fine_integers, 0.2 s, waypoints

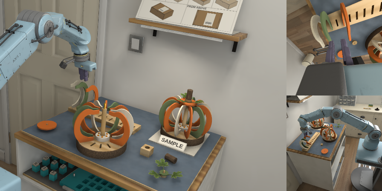R 747 153 203, 17 -2 -99, -11 -99 0, 16. Base. Camera -264 -664 610, 85 41 -34, 47 -87 12
74719,15324,20254,31147,-1707,2619,1600,0,0,0

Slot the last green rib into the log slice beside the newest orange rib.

75824,17453,19630,31284,-176,2632,1600,4,-15,-4
